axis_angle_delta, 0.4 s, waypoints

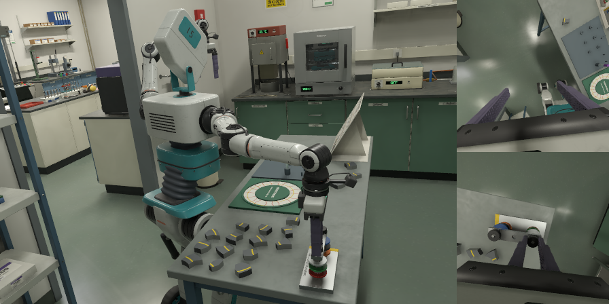R -175 -780 932, 0 0 -100, -91 -42 0, 29. L 437 243 1277, 0 0 -100, 0 -100 0, 128. Base. Camera -918 -1236 1519, 66 67 -32, 69 -72 -10

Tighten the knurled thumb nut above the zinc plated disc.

right position: 0.1 -0.1 0.0; rotation: 0.00 0.00 -1.00 52.8; gripper: 1.9
left position: 0.0 0.0 0.0
base: 0.0 0.0 0.0
